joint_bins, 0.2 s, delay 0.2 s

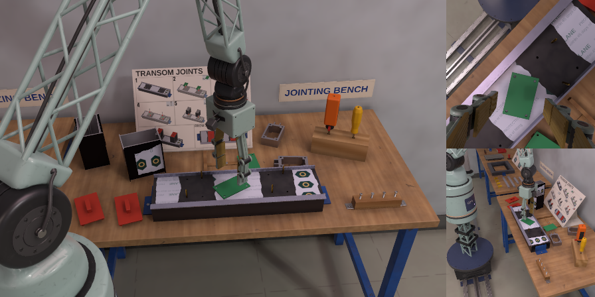R joints -4 43 125 1 12 14, 645 41 134, 0 0 -100, 19 98 0, 88. Torso joints 229. Base. Camera -130 -600 993, 60 52 -61, 64 -77 -3

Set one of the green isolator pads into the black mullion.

128 128 128 128 128 129 127 128 128 128 128
